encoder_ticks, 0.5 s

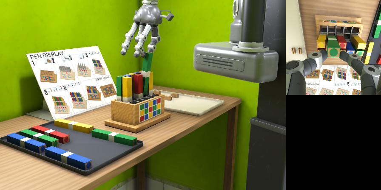R joints 35 17 57 126 -31 49 -91, 464 130 283, 4 6 -100, -37 93 4, 23, tips 0 -24 176, 30 106 171, 0 22 178, -30 106 171. Torso joints 837. Base. Camera -644 863 433, 82 -53 -24, -54 -84 0
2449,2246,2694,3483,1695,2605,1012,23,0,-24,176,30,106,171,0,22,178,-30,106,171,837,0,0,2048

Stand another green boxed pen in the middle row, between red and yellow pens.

2434,2259,2677,3502,1682,2573,1040,8,0,-21,174,30,106,171,0,16,176,-30,107,170,837,0,0,2048
